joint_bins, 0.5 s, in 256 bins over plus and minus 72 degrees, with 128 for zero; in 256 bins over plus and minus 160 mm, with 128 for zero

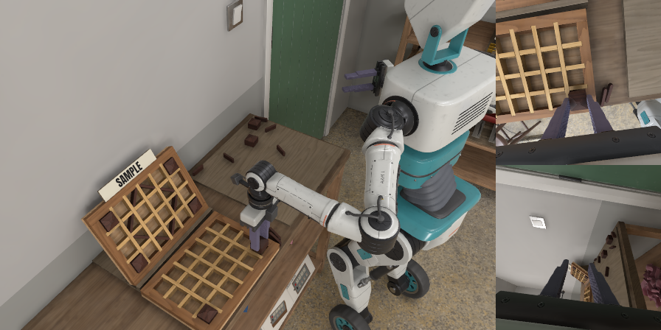R joints -5 46 -11 123 -61 35 -162, 420 -86 195, 42 91 0, 1 0 -100, 45. L joints 104 133 -104 119 -100 92 5, 145 570 66, 0 0 -100, 31 -95 0, 38. Torso joints 329. Base. Camera -425 1073 1070, 57 -46 -68, -63 -78 0

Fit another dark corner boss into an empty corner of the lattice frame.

128 128 128 128 128 128 128 89 128 128 126 127 127 126 128 0 128 128 128 128
